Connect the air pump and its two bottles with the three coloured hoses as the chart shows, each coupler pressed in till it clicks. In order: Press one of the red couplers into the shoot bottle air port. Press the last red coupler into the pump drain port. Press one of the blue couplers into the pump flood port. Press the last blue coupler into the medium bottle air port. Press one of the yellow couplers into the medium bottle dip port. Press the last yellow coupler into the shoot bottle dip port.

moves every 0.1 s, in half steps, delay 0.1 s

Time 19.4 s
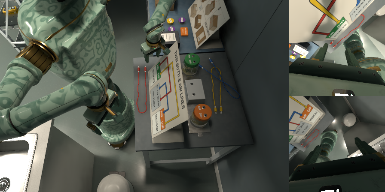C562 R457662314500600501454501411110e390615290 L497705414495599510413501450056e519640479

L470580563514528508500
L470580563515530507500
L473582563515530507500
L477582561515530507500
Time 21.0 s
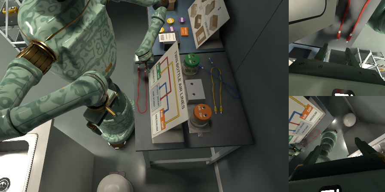C562 R457662314500600501454500411110e390615290 L486755445500592539400500499056e511674486

L500558503
L500556500
L499550502
L499542502
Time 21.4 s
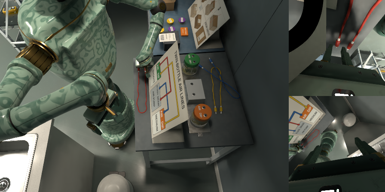C562 R457662314500600501454500411110e390615290 L486767445500592540400500500028e507681485

L500530500
L500522500
hold
L500506500498500499472
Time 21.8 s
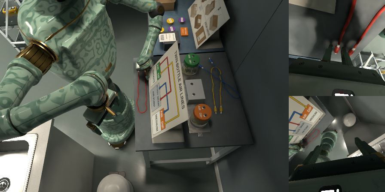C562 R457662314500600501454500411110e390615290 L486773445500592540400500500028e505684483

hold
hold
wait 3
L502476501496498499500
L504444501490494500500
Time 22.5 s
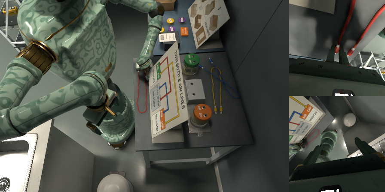C562 R457662314500600501454500411110e390615290 L486773445500592539400500501014e505684484

L509420507487490500500
L513412513487486500500
L523406519484482500500
L535404520481480498500
